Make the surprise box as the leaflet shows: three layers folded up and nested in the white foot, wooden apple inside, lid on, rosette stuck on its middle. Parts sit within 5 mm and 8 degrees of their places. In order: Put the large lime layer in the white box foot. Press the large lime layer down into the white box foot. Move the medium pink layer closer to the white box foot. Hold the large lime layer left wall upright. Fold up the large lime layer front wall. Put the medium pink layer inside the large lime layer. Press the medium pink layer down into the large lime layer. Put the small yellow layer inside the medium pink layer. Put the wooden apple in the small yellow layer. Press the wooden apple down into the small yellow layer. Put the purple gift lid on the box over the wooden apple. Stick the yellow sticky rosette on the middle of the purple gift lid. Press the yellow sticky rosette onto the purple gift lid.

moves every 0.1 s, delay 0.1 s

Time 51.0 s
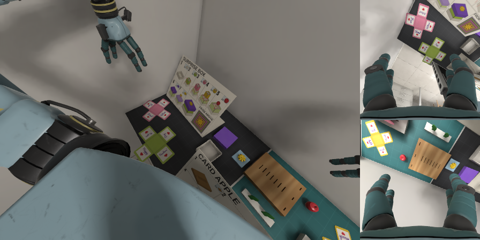C557 R624589259500600500414500551112t519434631i519566631m481566631r481434631e618549184 L449565355499600499594500466112t519566631i519434631m481434631r481566631e400515297

L486546501499455503500e489527508
L488551499500451504500e490530509
L492556497500448505500e491534510
L497560494500445505500e492536510
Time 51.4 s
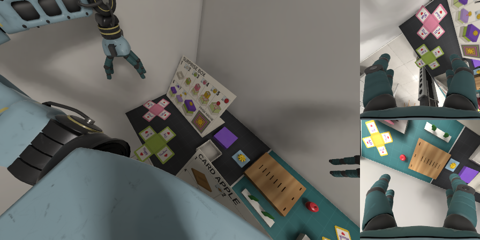C557 R624589259500600500414500551112t519434631i519566631m481566631r481434631e618549184 L445580356497600497599503514112t519566631i519434631m481434631r481566631e397523300

L502563491501444505500e495539512
L508563488502443506500e496541512
L514563484503443506500e499542513
L521561481504444505500e501543513
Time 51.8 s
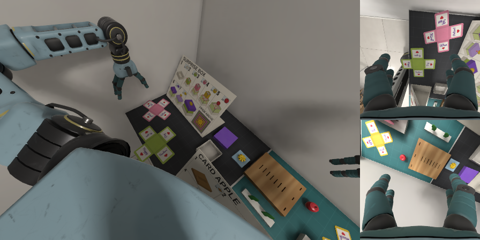C557 R624589259500600500414500551112t519434631i519566631m481566631r481434631e618549184 L445600354494600494572509569112t519566631i519434631m481434631r481566631e395535303

L527558479504446504500
L532554477505448503500
L535550475505451502500
L537545474505453501500e512535513
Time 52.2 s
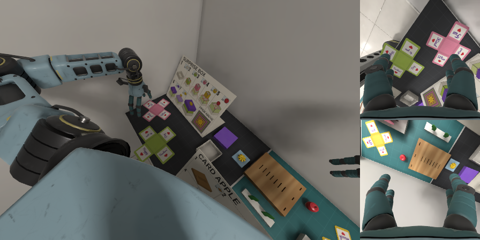C557 R624589259500600500414500551112t519434631i519566631m481566631r481434631e618549184 L452619348493600494519508598112t519566631i519434631m481434631r481566631e396549307

L538539473505457500500
L538532473505461499500
L536527474505465498500
L533522475504469497500e513522508
